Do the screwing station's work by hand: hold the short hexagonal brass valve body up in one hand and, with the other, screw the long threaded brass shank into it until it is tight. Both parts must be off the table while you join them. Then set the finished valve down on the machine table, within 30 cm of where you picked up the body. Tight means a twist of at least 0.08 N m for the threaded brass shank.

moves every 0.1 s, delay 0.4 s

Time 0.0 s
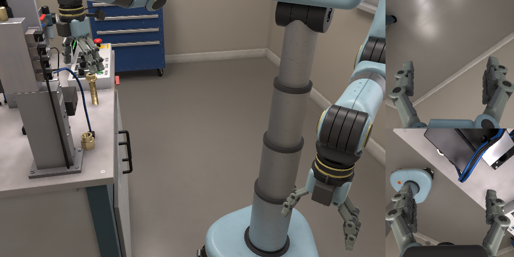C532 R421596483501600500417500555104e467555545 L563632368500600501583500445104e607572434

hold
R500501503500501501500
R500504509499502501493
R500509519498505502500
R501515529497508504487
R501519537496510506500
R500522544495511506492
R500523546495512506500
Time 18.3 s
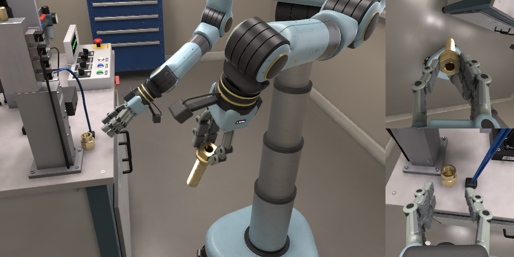C532 R433642476422557473467500594051e520580551 L509593378476592530459462583032e577545420

R498501500500499500500
R495503498500498500496
R490506497500497500500
R487509496500497500494
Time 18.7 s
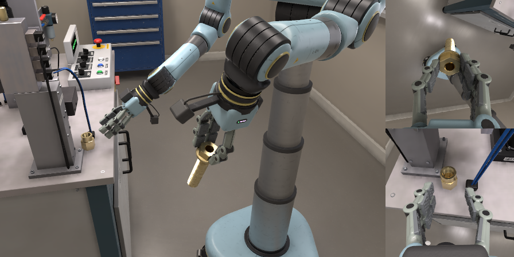C532 R432642476422557473467500594051e519580551 L509593378476592530459462583032e577545420

R485510495500497499500
R484511495500497499500
R485510495
R488509496500499500500
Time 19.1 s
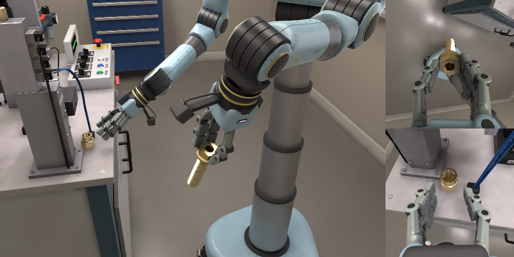C532 R428645474423557470464500593045e516580549 L509593378476592530459462583032e577545420

R492506497
R494504498
R496503499
R498502499
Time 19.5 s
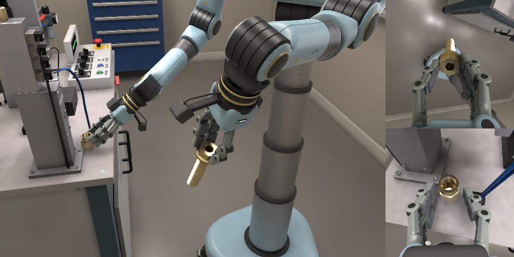C532 R422650472425557468461500592045e510579544 L509593378476592530459462583032e577545420

hold
hold
R500499500500500500460
R500499500500500500460
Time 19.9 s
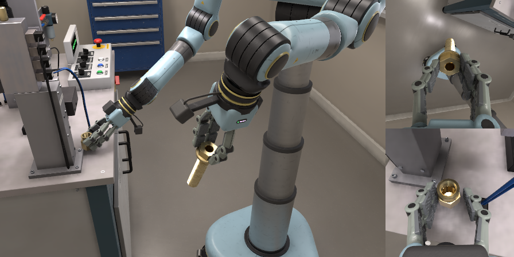C532 R420651471425557468461500592045e508579542 L509593378476592530459462583032e577545420

R500499500500500500460
R501500501500500500463
R501500501
hold
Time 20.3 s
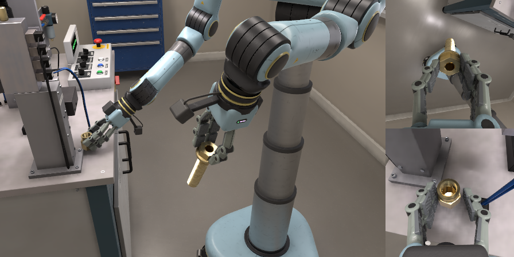C532 R420651471425557468461500592037e508579541 L509593378476592530459462583032e577545420

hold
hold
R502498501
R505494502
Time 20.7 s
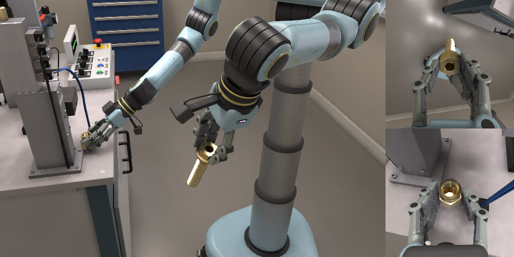C532 R420651471425557468461500592036e508579541 L509593378476592530459462583032e577545420

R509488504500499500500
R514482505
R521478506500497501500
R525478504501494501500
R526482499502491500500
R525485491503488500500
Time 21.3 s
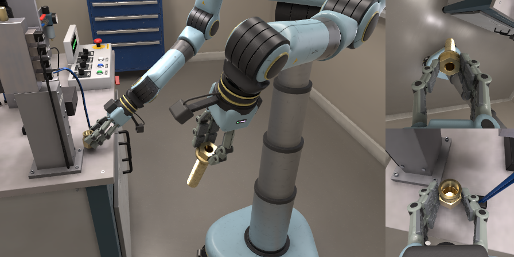C532 R422648472425558468460500592037e511579547 L509593378476592530459462583032e577545420

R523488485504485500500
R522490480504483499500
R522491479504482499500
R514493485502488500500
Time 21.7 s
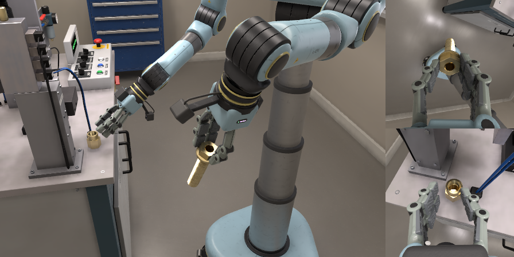C532 R433640473429559461451498587038e517578556 L509593378476592530459462583032e577545420

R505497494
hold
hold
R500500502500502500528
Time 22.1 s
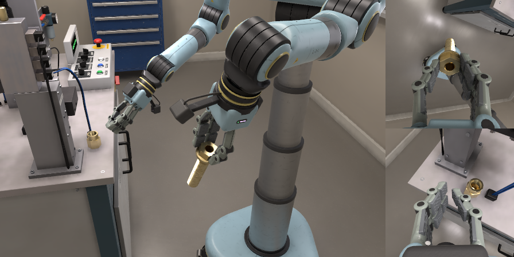C532 R442636465440562450432493573000e519578557 L509593378476592530459462583032e577545420

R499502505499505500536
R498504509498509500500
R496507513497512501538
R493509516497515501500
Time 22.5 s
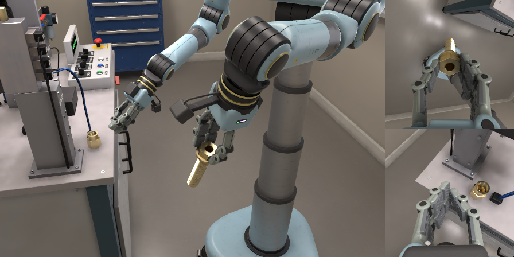C532 R443635464440562449431493572000e519578557 L509593378476592530459462583032e577545420

R490510518496517501515
R488509517496516501500
R488509515497514501500
R490507512498511500500
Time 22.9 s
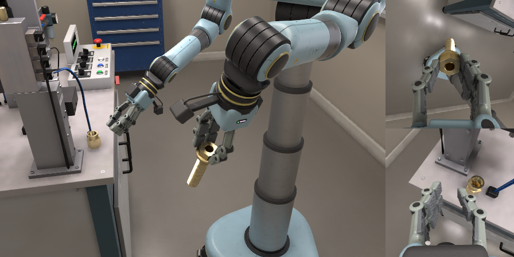C532 R441638468433560456442495581041e522579556 L509593378476592530459462583032e577545420

R493504508499507500500
R496501504
R499500501
hold
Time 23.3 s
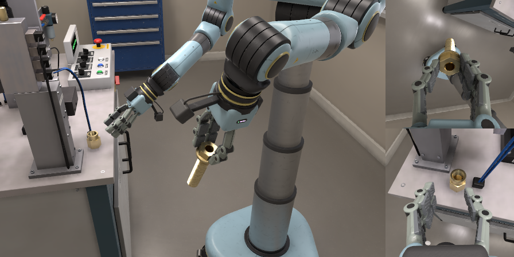C532 R436642475424557469462499592049e521579553 L509593378476592530459462583032e577545420

hold
R498502500
R495504499500500500497
R490507497
R487510495500500500496
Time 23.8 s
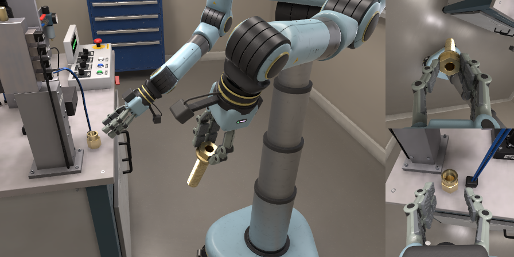C532 R434643477423557472465500594049e521580553 L509593378476592530459462583032e577545420

R484512494
R484512495
R487510496
R491508497
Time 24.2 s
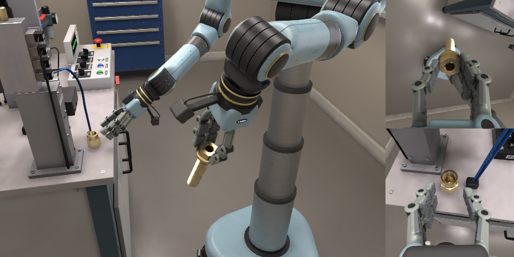C532 R431645475423557472465500594044e518580549 L509593378476592530459462583032e577545420

R495504498
R497502499
hold
hold
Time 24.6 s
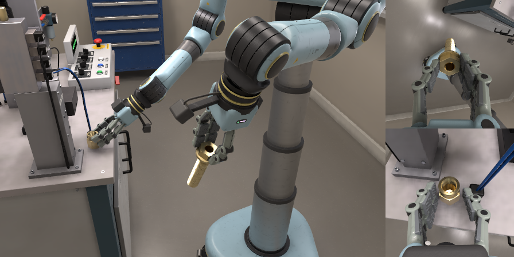C532 R425651473423557472465500594044e512580543 L509593378476592530459462583032e577545420

hold
R501500500500500500460
R501500500500500500460
R500499500500500500460
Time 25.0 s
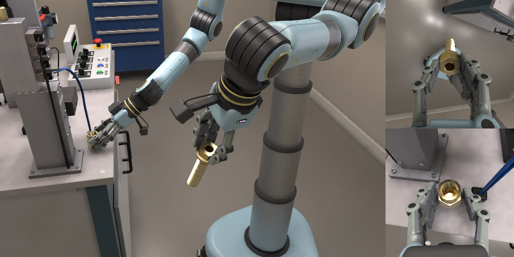C532 R424652472423557472465500594044e512580542 L509593378476592530459462583032e577545420

R500499501500500500463
hold
hold
hold
hold
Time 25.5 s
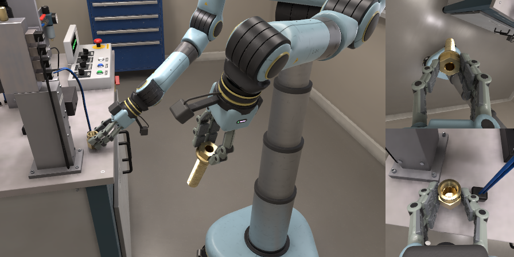C532 R424652472423557472465500594036e512580542 L509593378476592530459462583032e577545420

hold
hold
hold
R501498501
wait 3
R501496500
R502491500
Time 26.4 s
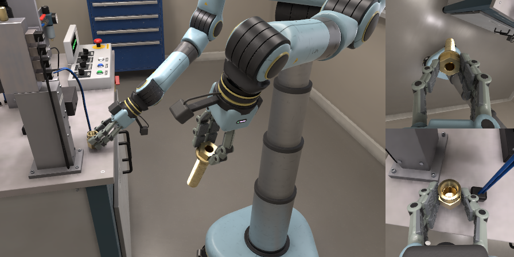C532 R424652473423557472465500594036e512580543 L509593378476592530459462583032e577545420

R505484502
R509478502500498500500
R514474501501495500500
R517473498501493500500
R520478492502489500500
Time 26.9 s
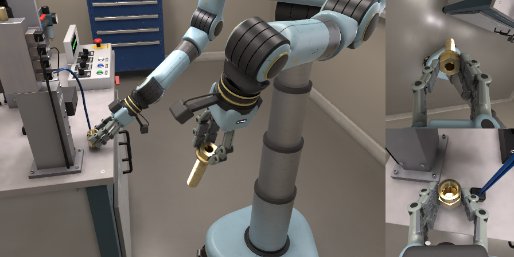C532 R425648473423558472465500594036e513580545 L509593378476592530459462583032e577545420

R521483487503486500500
R521488482504484500500
R522491480504482499500
R522492479504481499500
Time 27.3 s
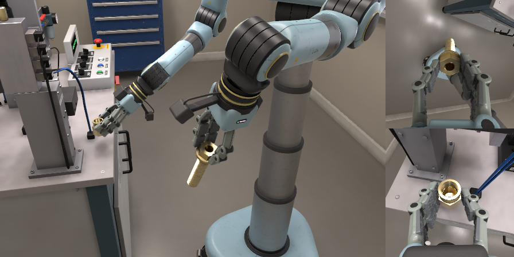C532 R432638472427559465455498589036e517579554 L509593378476592530459462583032e577545420

R522492479504481499500
R522492479504481499500
R522492478503481499500
R522492479503481499500
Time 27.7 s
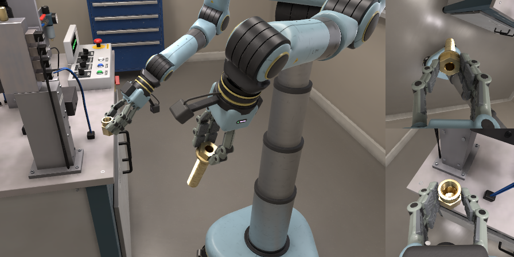C532 R441634464439563452434493575036e519579556 L509593378476592530459462583032e577545420

R522492479504482499500
R522492478504482499500
R522492476504481499500
R523493475504481498500
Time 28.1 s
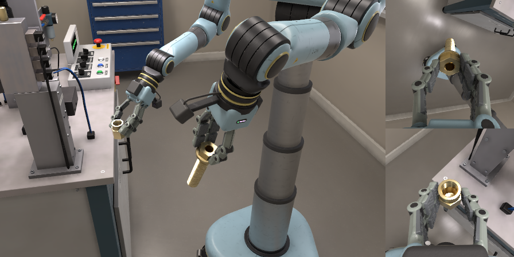C532 R451631455455567441416491554036e519579555 L509593378476592530459462583032e577545420

R522494473504481498500
R522496470504482499500
R522496469504482499500
R522496468504482499500
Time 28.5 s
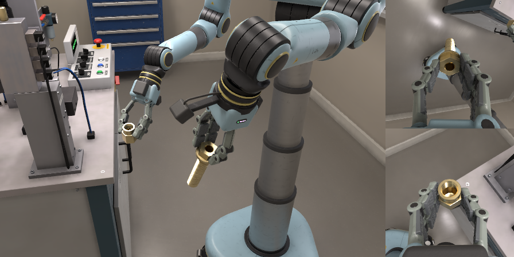C532 R461628445473571435405490529036e519580549 L509593378476592530459462583032e577545420

R521496469504481498500
R521495469504481498500
R521495469504482499500
R522495469504482499500
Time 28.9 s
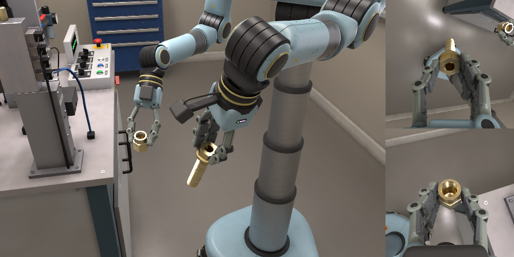C532 R470627432492576435401490501036e519581535 L509593378476592530459462583032e577545420

R522495470504482499500
R521495470504482499500
R521496470504483499500
R521497470504483499500
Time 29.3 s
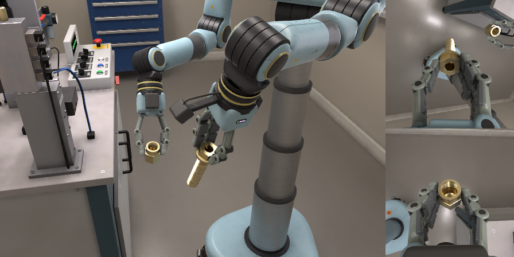C532 R480626418511580440404493473036e517580519 L509593378476592530459462583032e577545420

R520498472504484499500
R519500473503486499500
R518503474503488499500
R515505476502491500500
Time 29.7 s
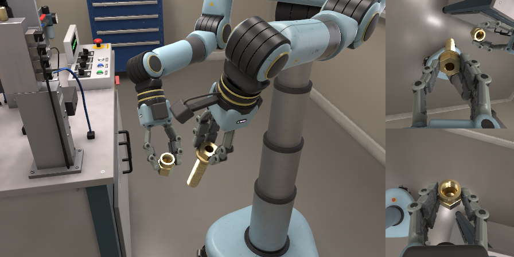C532 R489625405527583451415497448036e515574501 L509593378476592530459462583032e577545420

R513504480502493500500
R509503487501495500500
R506501493500497500500
R502500498
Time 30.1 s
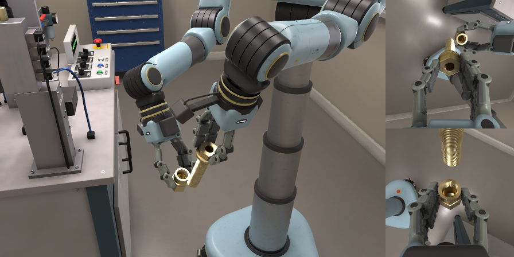C532 R497627393536584461426501433036e512565485 L509593378476592530459462583032e577545420

hold
R500498500500500500500
hold
hold
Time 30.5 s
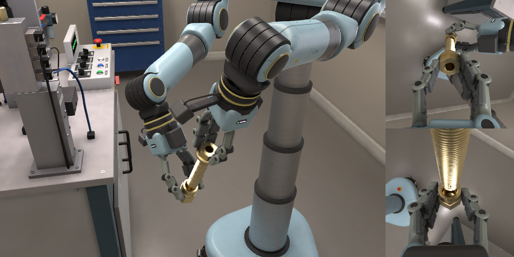C532 R500628389539585464430502429036e511560480 L509593378476592530459462583032e577545420

L500500502
L500502503
L499504504
L499504503
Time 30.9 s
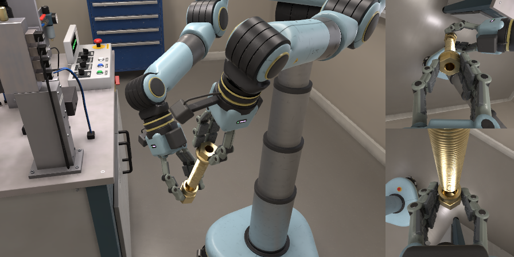C532 R500628389539585464430502429036e510560480 L509593378476592530459462583032e577545420

R500499501 L499504503
L499503503
L499502503
L499501502
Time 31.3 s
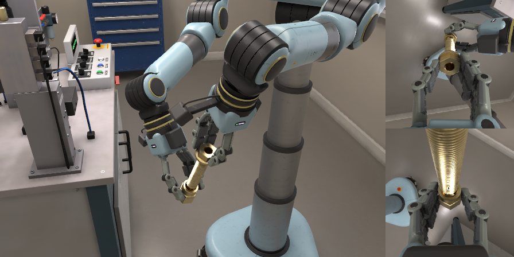C532 R500628389539585464430502429036e510560480 L509595379476592530459462583032e576545421

hold
L500500501
hold
hold
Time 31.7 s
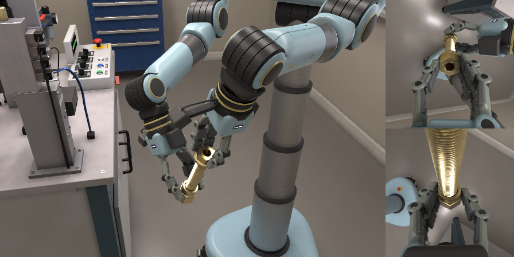C532 R500628389539585464430502429036e510560480 L508596379476592530459462583032e576545421

L500500501497510504500
L500500501492529510500
L501500501489543514500
L500498501488548515500
L500499501488548515500
L500499502488548515500
